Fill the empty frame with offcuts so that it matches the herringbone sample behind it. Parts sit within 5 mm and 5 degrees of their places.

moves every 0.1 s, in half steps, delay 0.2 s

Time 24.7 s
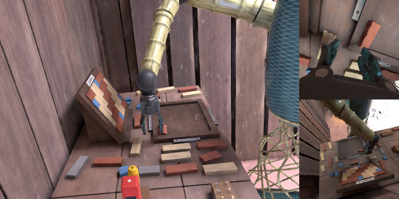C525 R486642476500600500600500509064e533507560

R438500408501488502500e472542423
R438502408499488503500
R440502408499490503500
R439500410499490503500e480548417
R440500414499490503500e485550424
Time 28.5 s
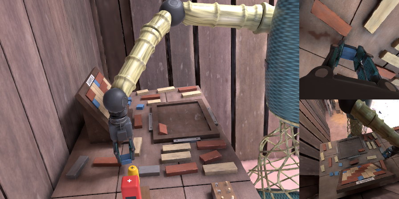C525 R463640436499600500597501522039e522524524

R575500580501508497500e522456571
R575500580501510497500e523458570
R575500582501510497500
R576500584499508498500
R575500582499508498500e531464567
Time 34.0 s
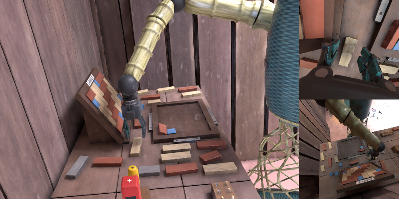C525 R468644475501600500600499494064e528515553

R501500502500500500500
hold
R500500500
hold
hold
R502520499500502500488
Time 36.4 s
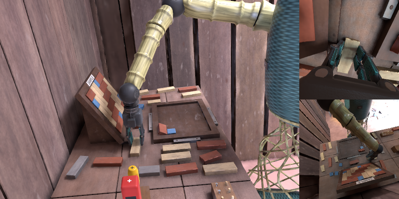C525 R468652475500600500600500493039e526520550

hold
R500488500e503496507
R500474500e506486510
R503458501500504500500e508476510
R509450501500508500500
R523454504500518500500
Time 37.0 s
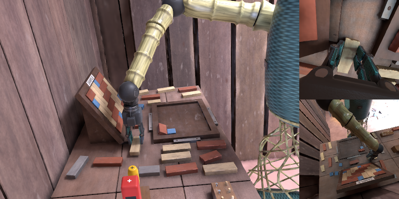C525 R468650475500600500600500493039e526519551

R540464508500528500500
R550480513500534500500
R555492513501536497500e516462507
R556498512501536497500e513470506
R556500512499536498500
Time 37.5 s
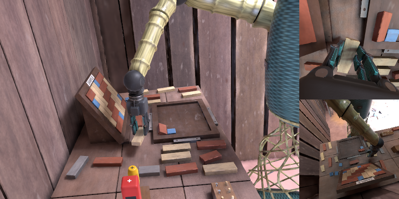C525 R476640477499600500596501473039e531506553

R558500511499534498500
R556498512500534500500
R556498512502536499500
R556498512502536499500e515464488
R556498512500536500500e515466490
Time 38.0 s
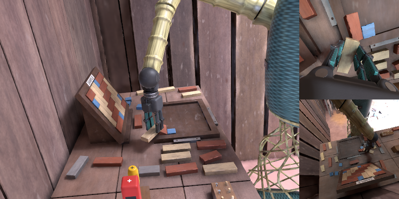C525 R492640480499600500581500442039e535496552

R557500514499536498500e515464483
R555498513499534498500e516462476
R556498510502534499500e517462472
R556498512502536499500e517462467
R556498512500536500500
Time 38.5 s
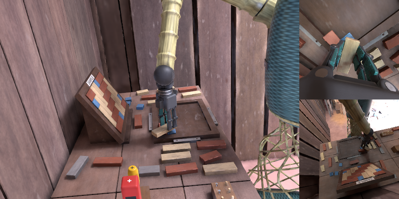C525 R507640483500600500557500418039e539485546

R556498512500534500500
R556498512499534498500
R555500513499536498500
R555502513502534499500e517468435
R551504510502530499500
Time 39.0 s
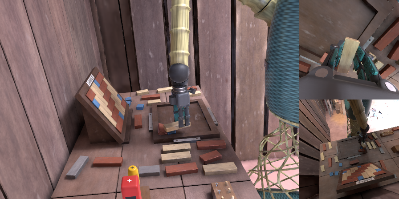C525 R523640487500600500526500403039e545474534

R542508507500524500500
R524510506500512500500
R507506502
hold
R500502500
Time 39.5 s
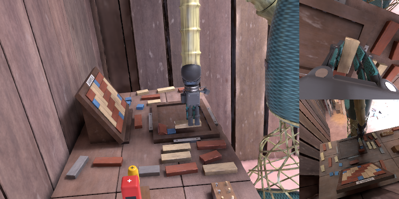C525 R535641489500600500502500400039e548467516

hold
hold
R500498500
hold
hold
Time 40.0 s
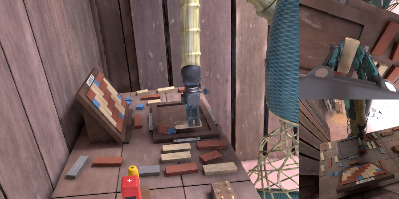C525 R535642489500600500502500400039e548468515

hold
R504512500
R507524502
R503528497
R497526493
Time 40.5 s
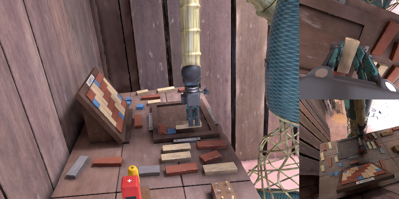C525 R535643489500600500502500400039e548468514

R496522495
R497514497
R497506499
R500502500500502500510
R500500500500502500507
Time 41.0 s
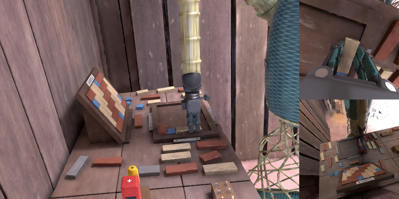C525 R535650488500600500502500400039e545473504

R500500500
hold
hold
hold
hold
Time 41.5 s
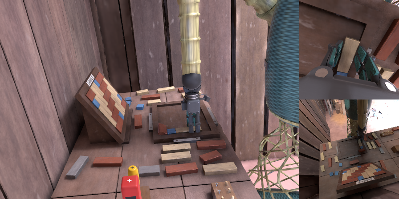C525 R535650488500600500501500400046e545473503

hold
R500488500
R499474496500500500506e507484545
R487464479e506482569
R475462458500498500512e501490573
R460474436e489510547
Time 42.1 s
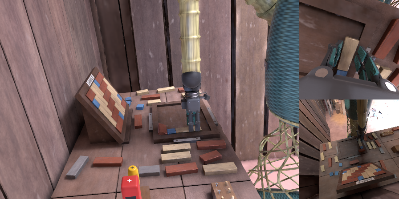C525 R535647488500600500501500400047e546471507

R451492418500500500505e479528517
R448502411e473538498
R451504418e476538488
R462510437
R475516458
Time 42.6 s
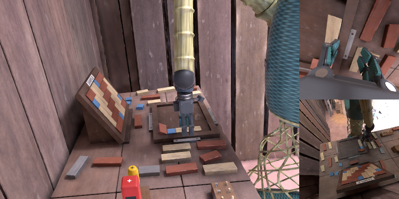C525 R524642470500600500502500400064e543475517

R487512477
R494508491
hold
hold
hold
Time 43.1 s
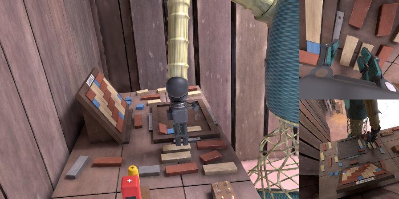C525 R517645460500600500502500400064e539481513

hold
R503506501500500500482
R504516500
R504528499
R502534499
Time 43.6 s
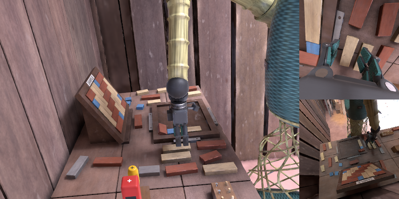C525 R518646460500600500502500400059e539481512

R500530500500502500500
R500520500e492514490
Re495508498
hold
hold
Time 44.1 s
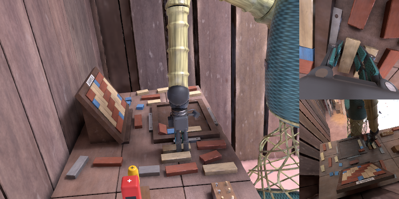C525 R518653460500600500501500400046e536486508

R500500500500500500460
R500500500500500500460
R500500500500500500460
R500500500500500500461
hold
hold
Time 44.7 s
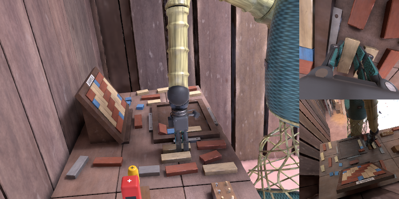C525 R518653460500600500501500400039e536487508

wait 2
R500486500
R501470502
R502448510
R506434526e524454555
R510450558e523458568
R514478591e519470570
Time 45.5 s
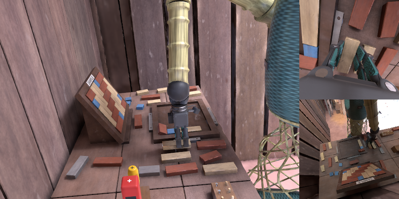C525 R518647461500600500501500400039e539482511

R518494605e516478569
R518498605e517482564
R517500603e517484560
R517502599e516488556
R514506580e510494541
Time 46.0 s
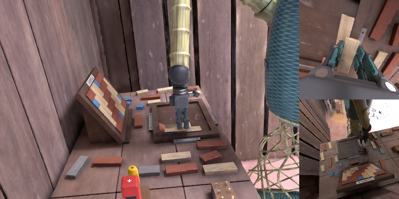C525 R522640484500600499501499400039e544473530

R509512557e504500520
R505512528e499504503
R501506508
R500502500
hold
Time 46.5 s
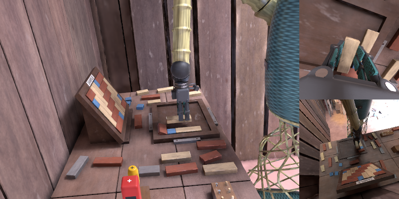C525 R525642503500600500501500400039e547472540

hold
hold
R502510499500498500500
R503522501
R498528501
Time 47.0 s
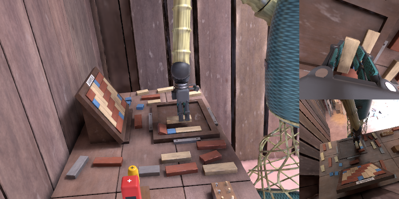C525 R525642503500600500501500400039e546472539

R494528500
R496522500
R498516501
R500510500
R499504498500500500510
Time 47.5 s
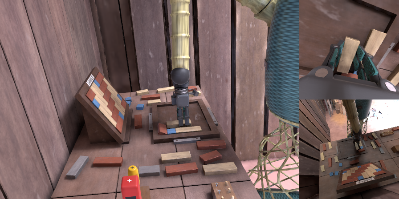C525 R525649503500600500502500400039e542477534

R500500500500500500507
hold
hold
R500498500498500501500
R500494500485500500500e506502558
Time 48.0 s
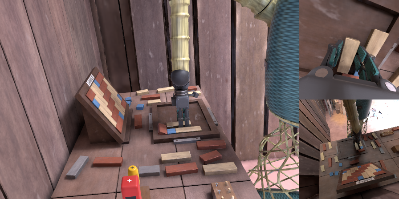C525 R524651503500600500502500400046e541478532

R501490502474500499500e511512614
R502492493478500500500e507512583
R500498478e500506515
R500500468e495502481
R501500474e496500480
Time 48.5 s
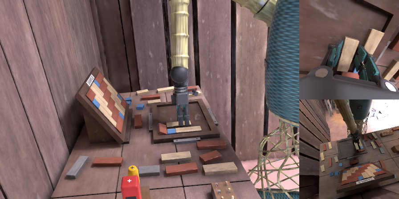C525 R525649503500599486502486401046e543479547

R501500491e498500490
hold
hold
R500500496
R501498497
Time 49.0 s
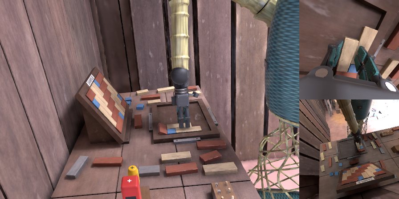C525 R525649499500599486502486401046e542479543

R501492504
R500486504500500500506
R498474494
R496462478500500500512
R491470445504500500500
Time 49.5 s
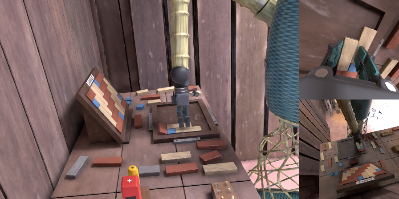C525 R525648499500599486502486401046e543478545

R486486415506498500518
R483498397506498500500
R482500395506498500500e485508407
R483500397507498502500e486512411
R483500397509498501500e489516416
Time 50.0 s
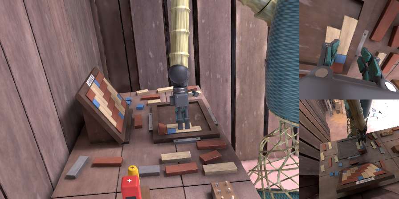C525 R522642482500599490503490401064e543475532

R484500394509498501500e491520418
R483502397507498502500
R487508419505498502500
R491514443504498500500e487528462
R495514470e483528496
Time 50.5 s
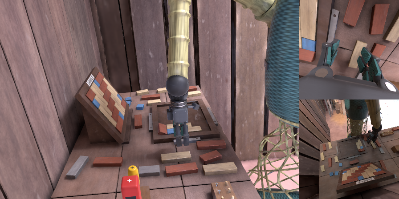C525 R517642453500600498505498400064e540480509

R497510493e487518511
Re495506510
hold
hold
hold
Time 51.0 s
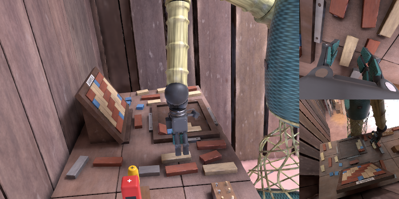C525 R516645445500600500505500400064e537485505

hold
R501500502
hold
hold
R502522499500500500488e486520503
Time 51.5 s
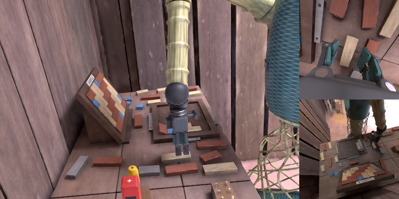C525 R516645445500600500505500400064e537485505

R503540497500502500500e476540505
R502540499e479540506
R500528500e486528508
R502512499e493514503
Re498504501
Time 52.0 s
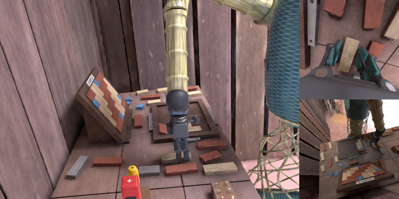C525 R516652445501600500504500400052e533492507

R500500500
R500500500500500500460
R500500500500500500460
R500500500500500500460
R500500500500500500460
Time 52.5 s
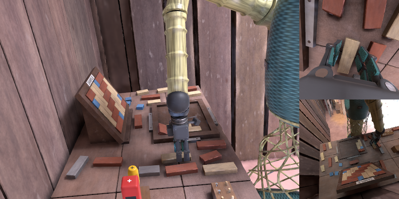C525 R516653445500600500504500400049e532494507

hold
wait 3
R500486500
R499470503
R500448511e515464533
R501434525e520454550
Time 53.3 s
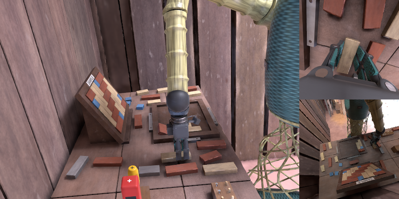C525 R516651445500600500504500400039e533493508

R498450561e518460568
R500478592500502500500e512474579
R499494606e513482581
R498498608e513484577
R499500606e515488576
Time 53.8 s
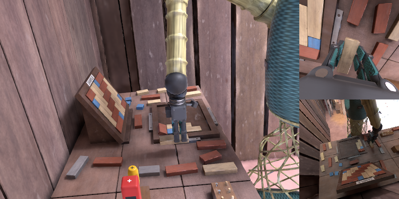C525 R516640461500600500504500400039e537483522

R499500606502502499500e517490577
R497500607e520492578
R497498607e521492580
R499500606500502500500e523494581
R501502601e526498576
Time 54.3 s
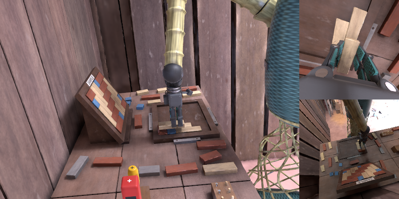C525 R515640491500600500503500400039e542480545

R501508579e518504557
R499512556e509506535
R498510527e501506513
R499506509
R500502500
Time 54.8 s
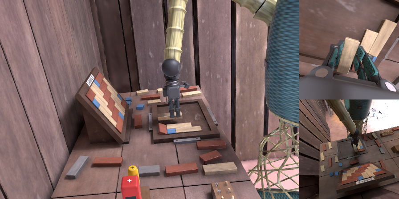C525 R515642513500600499502499400039e548480563

hold
hold
hold
R499512498
R499524498
R497530499
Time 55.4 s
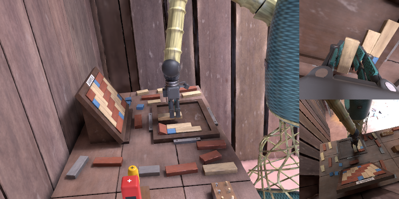C525 R515642513500600500502500400039e547480563

R496528500
R496524501
R496518500e490516497
R494514500e494516507
R494510500501500497510e495514509
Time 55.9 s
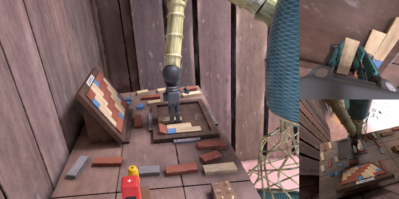C525 R515649513499600500502500400039e543484558

R494508500500500500507
hold
hold
R502496499497500499500
R503492501485500500500e518510562
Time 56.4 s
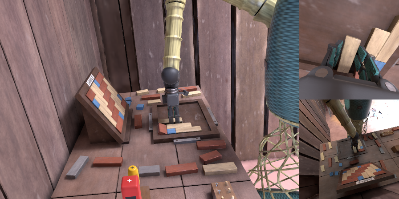C525 R514651513500600500502500400046e542486559

R501490502472500500500e530516592
R501492491478500500500e518512555
R501496476e499504503
R501500470e491500482
R500500478e493498483
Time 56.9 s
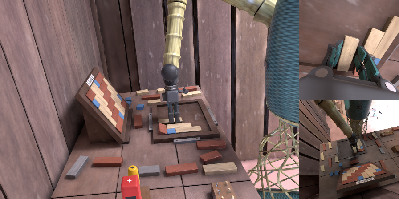C525 R514649513500599486502486401046e546489571

R502500493e496498491
Re499500498
hold
R499498496
hold
